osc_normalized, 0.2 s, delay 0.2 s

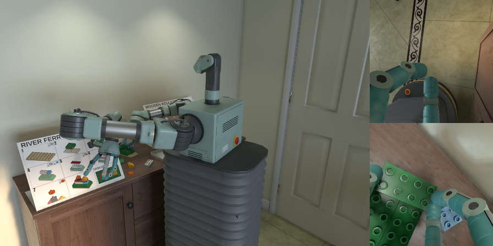R 699 -116 43, 54 -2 -84, 0 -100 3, 39, tips 0 -67 146, 5 6 146, -5 6 147. L 337 350 147, -17 52 -84, 95 31 0, 56, tips 0 84 146, 12 -7 147, -9 -5 147. Base. Camera -526 1017 728, 53 -79 -32, -83 -56 1

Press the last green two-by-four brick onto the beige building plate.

[0.002, 0.002, -0.007, 0.000, 0.000, 0.000, 0.36, -0.006, 0.001, -0.006, 0.000, 0.000, 0.000, 0.000, 0.001, -0.006, 0.000, 0.000, 0.000, 0.000, 0.000, 0.000, 0.21, 0.000, 0.000, 0.000, 0.000, 0.000, 0.000, 0.000, 0.000, 0.000, 0.000, 0.000, 0.000]
